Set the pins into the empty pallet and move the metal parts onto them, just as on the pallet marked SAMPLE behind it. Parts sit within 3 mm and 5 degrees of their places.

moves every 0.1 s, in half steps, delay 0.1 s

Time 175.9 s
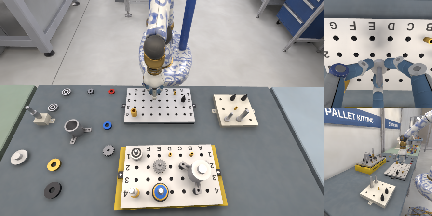C558 R495648366500600501588500453021t500483646i518511646m484509645e506540433

R492526500
R498510500
hold
hold
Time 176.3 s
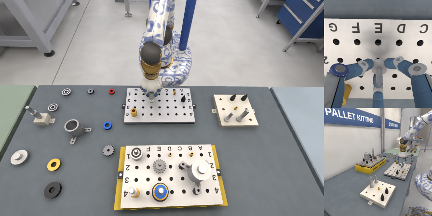C558 R493653366500600500588501453021t500483646i518511646m484509645e509541428

R498502498
R496506496e513504489
R498508498m520491489e513504487
R500508500e506502492
R498508500
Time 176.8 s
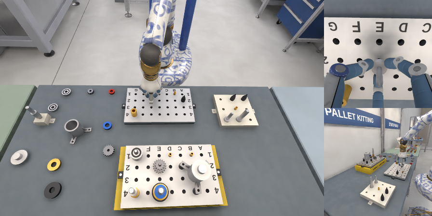C558 R493654365500600500588501453021t500483646i518511646m484509645e511542427

R500508500
R500510500
R500514500
R500512500
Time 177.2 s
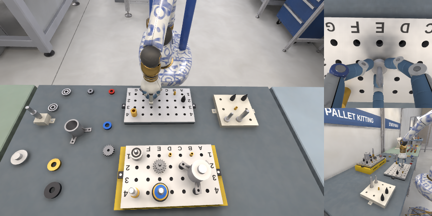C558 R493656365499600500588501453021t500483646i518511646m484510645e511542425

R500506500
hold
hold
Rt500513494i483491492m515493493
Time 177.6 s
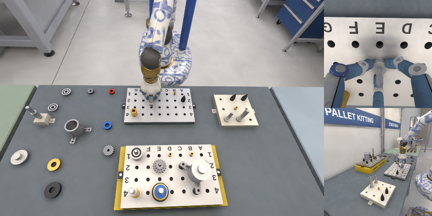C558 R493658365499600500588501453021t500483646i518511646m484510645e512542424

Rt500504498i494497498m505497498
Rt500499500i501500500m499500500
Rt500499500i501501500m499501500
Rt500499500i501501500m499501500
